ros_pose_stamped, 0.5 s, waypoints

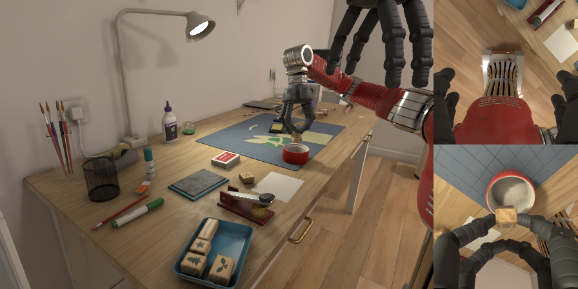R 317 -424 117, 1 28 -96, -100 1 -1, 21, tips 18 -17 146, 18 20 147, -18 5 142, -18 -5 142. L 398 -25 345, 0 0 -100, 0 -100 0, 126, tips 18 74 147, 18 -74 147, -18 -74 147, -18 74 147. Camera 667 347 384, -10 -93 -36, -99 11 -1
right_pose: {position: {x: 0.3169, y: -0.4243, z: 0.1170}, orientation: {x: -0.696, y: 0.704, z: 0.095, w: 0.105}}
right_gripper: {position: 0.0211}
right_thumb: {thumb_x: 0.0184, thumb_y: -0.0173, thumb_z: 0.1461}
right_index: {index_x: 0.0184, index_y: 0.0199, index_z: 0.1465}
right_middle: {middle_x: -0.0184, middle_y: 0.0049, middle_z: 0.1416}
right_ring: {ring_x: -0.0184, ring_y: -0.0049, ring_z: 0.1416}
left_pose: {position: {x: 0.3975, y: -0.0247, z: 0.3447}, orientation: {x: 1.000, y: 0.000, z: -0.001, w: 0.000}}
left_gripper: {position: 0.1261}
left_thumb: {thumb_x: 0.0184, thumb_y: 0.0740, thumb_z: 0.1466}
left_index: {index_x: 0.0184, index_y: -0.0740, index_z: 0.1466}
left_middle: {middle_x: -0.0184, middle_y: -0.0740, middle_z: 0.1466}
left_ring: {ring_x: -0.0184, ring_y: 0.0741, ring_z: 0.1465}

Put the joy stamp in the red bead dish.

right_pose: {position: {x: 0.3088, y: -0.4251, z: 0.1062}, orientation: {x: -0.698, y: 0.702, z: 0.099, w: 0.098}}
right_gripper: {position: 0.0065}
right_thumb: {thumb_x: 0.0184, thumb_y: 0.0108, thumb_z: 0.1321}
right_index: {index_x: 0.0184, index_y: -0.0211, index_z: 0.1235}
right_middle: {middle_x: -0.0184, middle_y: -0.0192, middle_z: 0.1266}
right_ring: {ring_x: -0.0184, ring_y: 0.0192, ring_z: 0.1266}
left_pose: {position: {x: 0.3984, y: -0.0246, z: 0.3441}, orientation: {x: 1.000, y: 0.000, z: -0.001, w: 0.000}}
